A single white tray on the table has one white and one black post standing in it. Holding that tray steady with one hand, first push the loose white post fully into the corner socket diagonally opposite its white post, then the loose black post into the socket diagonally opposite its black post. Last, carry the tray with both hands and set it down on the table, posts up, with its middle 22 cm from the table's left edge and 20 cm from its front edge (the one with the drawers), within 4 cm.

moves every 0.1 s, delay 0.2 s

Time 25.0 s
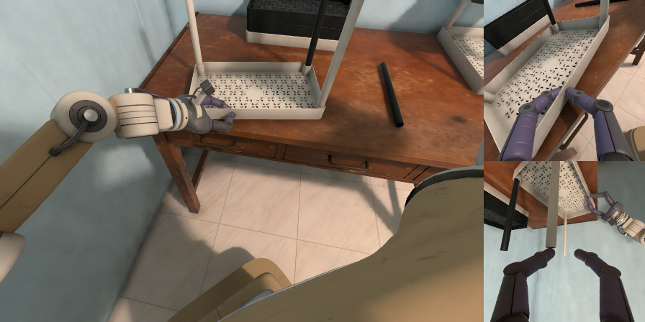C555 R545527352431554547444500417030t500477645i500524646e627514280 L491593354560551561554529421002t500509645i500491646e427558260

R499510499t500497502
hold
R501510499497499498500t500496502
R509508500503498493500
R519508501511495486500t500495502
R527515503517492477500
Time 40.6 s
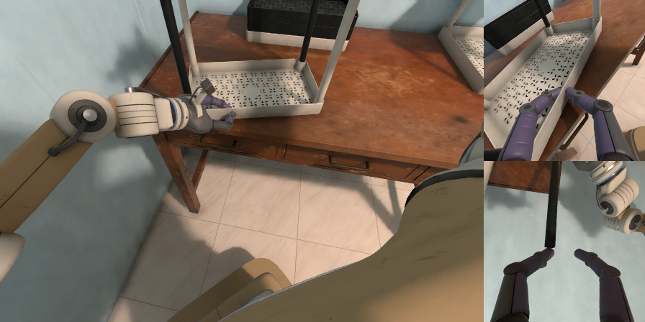C555 R469526349417555506493500400032t500476646i500524647e581500329 L491593353560551561554529421001t500509646i500491646e427558260

Rt500499501
hold
hold
R511502502500499498500
R523495507502498498500
R536489513502498498500t500498502
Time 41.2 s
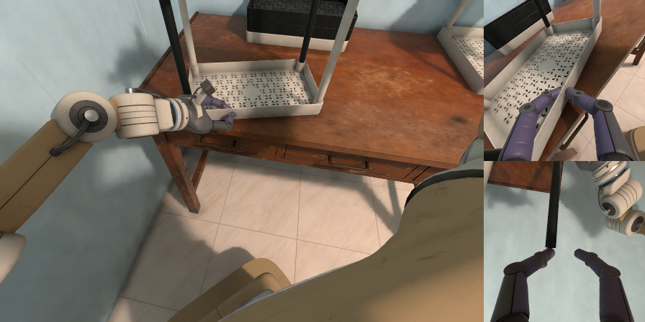C555 R469527349416555506493501400031t500476645i500524647e582501330 L491593353560551561554529421001t500509646i500491646e427558260

R543483517502500497500t500499501
R546482520500502496500t500500499
R546482522499504496500t500501499
R545485523498507496500e510497492
R544488523497509496500e506496493
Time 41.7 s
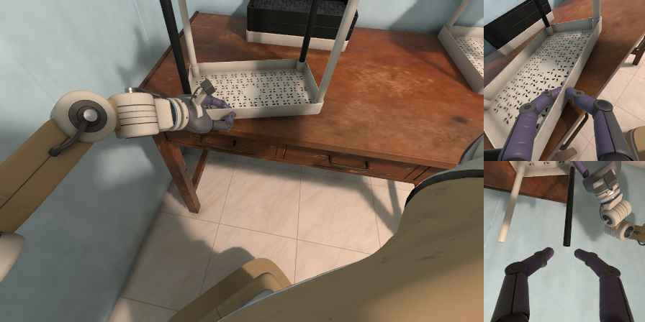C555 R489522358419558508494504400032t500475646i500524647e593501324 L491593353560551561554529421001t500509645i500491646e427558259

R545492524495511496500e504494493
R546495525494513496500e504494493
R546501525494515496500e504497495
R544508524494516496500e505498495
R543516524493518497500e508502495
